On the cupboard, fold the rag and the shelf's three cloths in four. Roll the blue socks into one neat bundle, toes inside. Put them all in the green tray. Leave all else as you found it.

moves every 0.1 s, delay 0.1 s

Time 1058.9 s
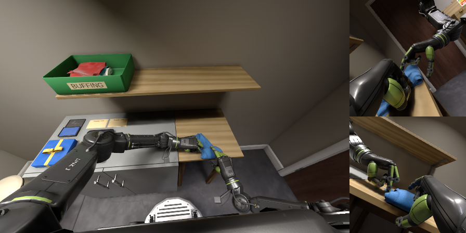C548 R554652316473556578495418557055t515499624i515595625m507544574r490541566l478539559e622595245 L538654320567574496426567504000t521456580i517452625m506457574r490460566l478462560e436591296

R500508500
R499508500
R499508499
R499507499
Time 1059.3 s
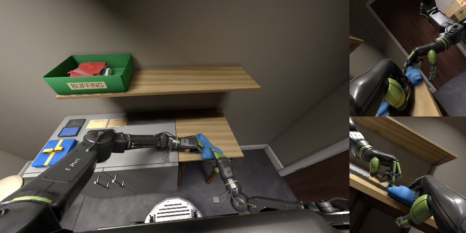C548 R554656317472556578495418557055t515499624i515595625m507544574r490541566l478539559e620598246 L538654320567574496426567504000t521456580i517452625m506457574r490460566l478462560e436591296

R499506499
R499504499
R499502499
hold
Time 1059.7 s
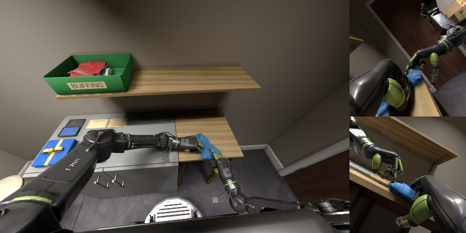C548 R554659317473556578495418557055t515499624i515595625m507544574r490541566l478539559e619599246 L538654320567574496426567504000t521456580i517452625m506457574r490460566l478462560e436591296

Rm499499501
hold
Ri501499500
hold
R500500500
Rm501500500
R499500499
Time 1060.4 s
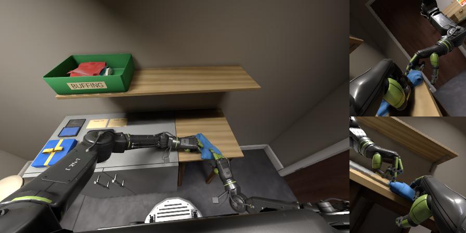C548 R554659317473556578495418557054t515499624i515594625m506543575r490541566l478539559e619600246 L538654320567574496426567504000t521456580i517452625m506457574r490460566l478462560e436591296

R499500499
R499501499
R499501499m500500499
Ri499499500
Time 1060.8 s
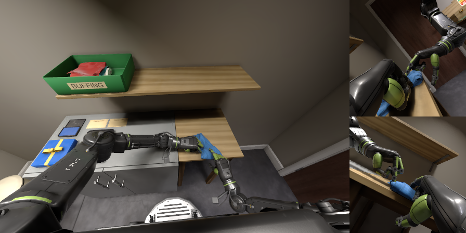C548 R554660317473556578495418557054t515499624i515594625m507543575r490541566l478539559e618600246 L538654320567574496426567504000t521456580i517452625m506457574r490460566l478462560e436591296

R499500499
R499501499
hold
R499501500
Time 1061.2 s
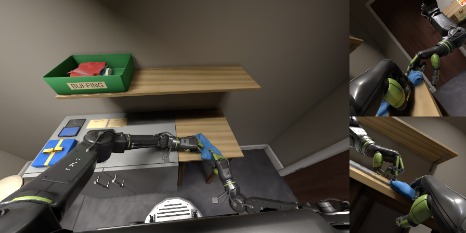C548 R554660317473556578495418557054t515499624i514594625m507543574r490541566l478539559e618600246 L538654320567574496426567504000t521456580i517452625m506457574r490460566l478462560e436591296

hold
R499501499i501499501m499500500
R499499499
hold
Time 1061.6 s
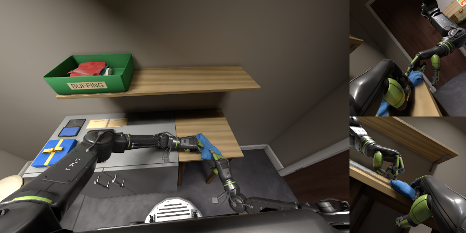C548 R554661317473556578495418557055t515499624i515595625m506543574r490541566l478539559e618601246 L538654321567574496426567504000t521456580i517452625m506457574r490460566l478462560e436591296

Rm500500501
Ri500498500
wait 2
L497496499
Rm501500500 L495493499
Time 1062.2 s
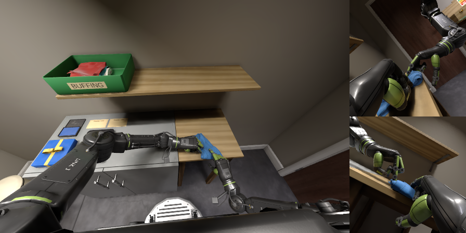C548 R554661317473556578495418557054t515499624i515594626m506544575r490541566l478539559e618601246 L538653320567574496426567504000t521456580i517452625m506457574r490460566l478462560e436591296

L492491499
Rt500501500i500499500 L490489499
R500499499t500506501i500495501m500500499r500500499 L489487499
R500499498501500500500t500502500i500497500r500499500 L489487499
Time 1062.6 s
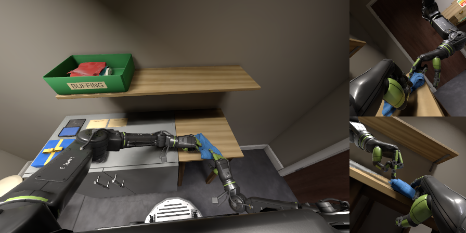C548 R554661317473556578495418557054t515500624i515594625m507544575r490541566l478539559e618601246 L534649320567574496426567504000t521456580i517452625m506457574r490460566l478462560e432588297

R499499496502500500500t500504500i500496500r500500499 L490489499
R499500495503500500500t500500499r499500500 L490490500
R500500495503500501500t500503500i500496500 L489490501
R499499496503500501500t500501500m500500501 L488491502
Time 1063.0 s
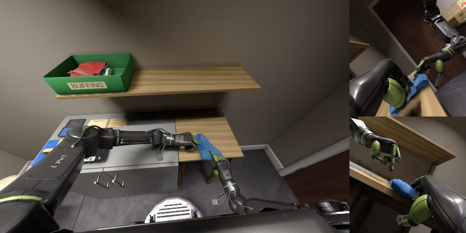C548 R554661315472554580495416554049t515504624i515592625m506544574r490540566l478539559e617601245 L530645321567574496426567504000t521456580i517452625m506457574r490460566l478462560e426585297

R499499496503500500500t500505500i500496500m499500500 L489491502
R500499496503500500500t500502500i500496500r501500500 L491492502
R500498497503500500500t500504500i500495500 L493494501
R499498497503500500500t500502500i500495500 L495496501
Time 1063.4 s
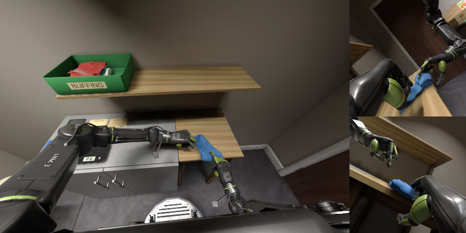C548 R555660314472550582496414551044t515507624i515589625m506544574r490540566l478539559e617602244 L526642322567574496426567504000t521456580i517452625m506457574r490460566l478462560e422581298

R499498497503500500500t500503500m501500500
R500498497503500500500t500508500i500492500m501500498r500500498l501500498
R500498497t500501500i500497500m500500501r499500500l501500501
R499497496502500500500t500504500i500493500m500500499r500500499l501500500 L499499499
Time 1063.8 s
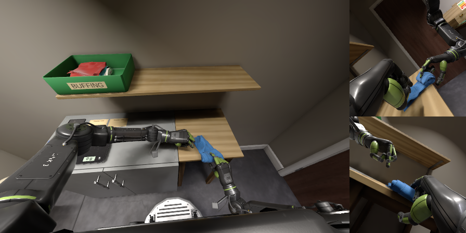C548 R555660313472546584496412547038t515512624i515585625m506544573r490540565l479539559e616603244 L525641322567574496426567504000t521456580i517452625m506457574r490460566l478462560e422581298

R499497496502500500500t500499500i500498500m500500501r500500501l500500501
R499497497502500500500t500505500i500494500m500500499r500500499l500500499
R500497497t500499500i500498500m500500501r500500501l500500501
R500497498502500501500t500504500i500494500m500500499r500500499l500499500
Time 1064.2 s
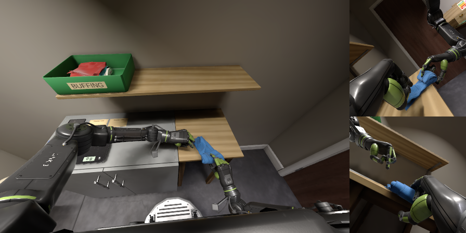C548 R555659312472544585496411545032t515515624i515581625m506544573r490540565l479539559e616603244 L525641322567574496426567504000t521456580i517452625m506457574r490460566l478462560e422581298

R500497498m500500501r500500501l500500501
R499497499503500500500t500504500i500495500
R499497499504500500500t500504500i500495500
R499497499503500500500t500502500i500497500
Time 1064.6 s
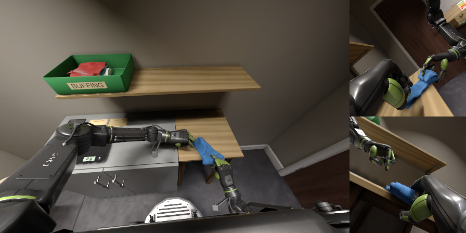C548 R555658312471541587497409542027t515518624i515577625m506543574r490540566l479539560e615604243 L525641322567574496426567504000t521456580i517452625m506457574r490460566l478462560e422581298

R499497499503500500500t500506499i501492499m500500499r500500498l500500498
R499497499503500500500t500504500i500494500m500500501r499500500l501500500
R499498499503500500500t500504500i500495500r500500501
R500498499m500500501r500500501l500500501
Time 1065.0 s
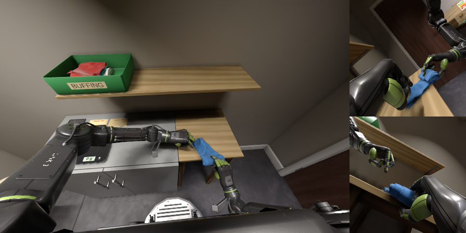C548 R555657312471537588497407537019t515523624i515572625m506543574r490540565l479539559e615605243 L525641322567574496426567504000t521456580i517452625m506457574r490460566l478462560e422581298

R500498499502500500500t500507499i501492499m500500498r500500498l500500498
R499498499502500500500t500501500i500497500m500501500r500500499l500499500
R499498499t500504499i501493499m500500499r500500499l500500499
R500498499501500500500t500499500i500498499m500500502r500500501l500500501
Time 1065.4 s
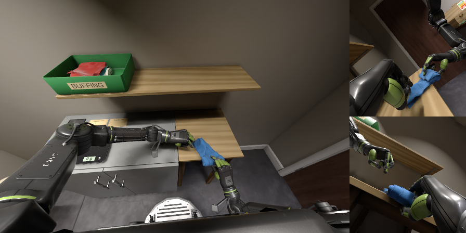C548 R555656312471534589497406535013t515527624i515568626m506543573r490540565l479539559e614605243 L525641322567574496426567504000t521456580i517452625m506457574r490460566l478462560e422581298

Rt500504499i500494498m499500500r500501500l500501500
R499499499t500508499i500491498m500500497r500500497l501501498
Rt500509498i501490498
Rm500500497r500500497l501500498
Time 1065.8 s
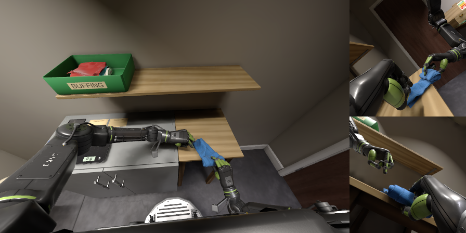C548 R555656311471534590497406534005t516533623i515563624m506543571r490540563l479540558e614605243 L525641322567574496426567504000t521456580i517452625m506457574r490460566l478462560e422581298

Rt500503499i501495499m500500497r500500497l500500498
Rt500501500i500497499m500500497l500500498
Rt500499501i500498500m500500497r500500497l500500498
Rt500498501i500499500m500501498r500501499l500501498
